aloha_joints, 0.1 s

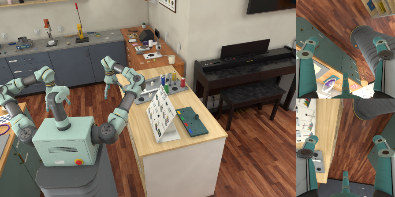R joints 115 31 -93 85 -114 126 101, 521 -168 378, 0 0 -100, 0 100 0, 142, tips 0 -82 147, 71 41 147, -71 41 147. L joints 117 45 -87 113 -109 128 -64, 403 207 378, 0 0 -100, 0 -100 0, 142, tips 0 82 147, 71 -41 147, -71 -41 147. Torso joints 441. Base. Camera -807 -480 1232, 82 3 -57, 0 -100 -5
[2.042, 0.783, -1.518, 1.975, -1.902, 2.231, -1.115, 1.00, 0.000, 0.082, 0.147, 0.071, -0.041, 0.147, -0.071, -0.041, 0.147, 1.999, 0.533, -1.624, 1.476, -1.996, 2.205, 1.760, 1.00, 0.000, -0.082, 0.147, 0.071, 0.041, 0.147, -0.071, 0.041, 0.147, 0.441, 0.000, 0.000, 0.000]

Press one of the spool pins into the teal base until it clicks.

[2.042, 0.783, -1.518, 1.976, -1.901, 2.231, -1.115, 1.00, 0.000, 0.082, 0.147, 0.071, -0.041, 0.147, -0.071, -0.041, 0.147, 2.000, 0.533, -1.624, 1.477, -1.996, 2.205, 1.761, 1.00, 0.000, -0.082, 0.147, 0.071, 0.041, 0.147, -0.071, 0.041, 0.147, 0.441, 0.037, 0.001, 0.003]
